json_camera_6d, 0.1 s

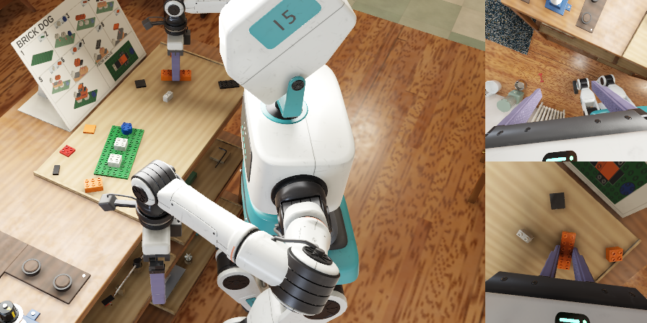R -212 -284 2016, -7 68 73, -6 -74 67, 30. L -165 209 1245, -7 67 74, -8 -74 67, 128. Base. Camera 1338, 7 -67 -74
{"right": {"position": [-0.212, -0.284, 2.016], "rotation": [-0.996, 0.001, -0.090, -0.062, -0.738, 0.672], "gripper": 0.030}, "left": {"position": [-0.165, 0.209, 1.245], "rotation": [-0.994, 0.016, -0.105, -0.082, -0.740, 0.668], "gripper": 0.128}, "base": [0.000, 0.000, 0.000]}

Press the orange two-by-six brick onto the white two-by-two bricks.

{"right": {"position": [-0.212, -0.292, 2.001], "rotation": [-0.996, 0.004, -0.093, -0.066, -0.738, 0.672], "gripper": 0.020}, "left": {"position": [-0.165, 0.209, 1.245], "rotation": [-0.994, 0.016, -0.105, -0.082, -0.740, 0.668], "gripper": 0.128}, "base": [0.000, 0.000, 0.000]}
